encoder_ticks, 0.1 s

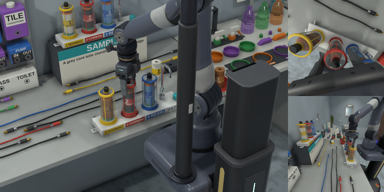R joints -24 11 112 0 57 167, 338 125 949, 0 0 -100, 60 -80 0, 67. Torso joints 461. Base. Camera -965 821 1949, 70 -41 -58, -52 -86 -2
1773,2168,3323,2047,2701,3950,67,461,0,0,2048

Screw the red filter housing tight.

1772,2168,3322,2046,2703,3901,72,461,0,0,2048
